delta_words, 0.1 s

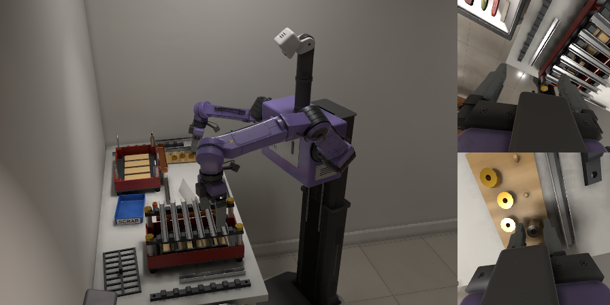R -184 1054 2081, -26 97 -1, -5 0 100, 34. L -56 813 1163, 0 100 0, -49 0 87, 94. Base. Camera 1975, 0 46 89, 100 1 0

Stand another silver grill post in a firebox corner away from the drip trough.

R right 0 close 19 L right 0 B500500500
